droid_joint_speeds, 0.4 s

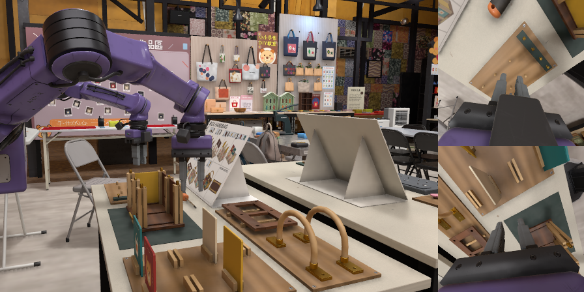R joints 138 52 39 107 -40 -87 -1, 487 -281 146, 0 0 -100, -90 43 0, 30. L joints 123 52 53 104 -47 -90 9, 503 254 118, 0 0 -100, -88 -48 0, 22. Torso joints 683. Base. Camera 143 -1082 363, 46 88 -14, 89 -46 0

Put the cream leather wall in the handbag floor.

[-0.03, 0.30, 0.00, -0.15, -0.08, -0.21, -0.73, 0.68, 0.00, 0.00, 0.00, 0.00, 0.00, 0.00, 0.00, 0.77, 0.000, 0.000, 0.000, 0.000]
